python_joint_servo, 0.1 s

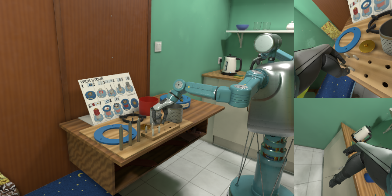R joints 113 97 -71 115 75 -91 42, 424 -521 249, 0 0 -100, 88 -48 0, 96, tips 15 -12 123, 21 106 124, 4 106 125. L joints 116 111 -101 94 57 -67 52, 342 725 91, 0 0 -100, -45 -89 0, 11, tips 15 -28 125, 15 -65 125, 6 -43 75. Torso joints 207. Base. Camera -422 1443 538, 74 -61 -29, -63 -78 2
right.servo_j([1.980, 1.701, -1.241, 2.008, 1.311, -1.581, 0.735])
right.gripper.move(0.096)
right.move_thumb(0.015, -0.012, 0.123)
right.move_index(0.021, 0.106, 0.124)
right.move_middle(0.004, 0.106, 0.125)
left.servo_j([2.019, 1.932, -1.762, 1.640, 0.997, -1.166, 0.915])
left.gripper.move(0.011)
left.move_thumb(0.015, -0.028, 0.125)
left.move_index(0.015, -0.065, 0.125)
left.move_middle(0.006, -0.043, 0.075)
torso.move(0.207)
base.move(0.000, 0.000, 0.000)

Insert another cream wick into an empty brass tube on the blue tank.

left.servo_j([2.007, 1.928, -1.789, 1.640, 0.983, -1.139, 0.937])
left.move_index(0.015, -0.065, 0.126)
left.move_middle(0.006, -0.044, 0.074)
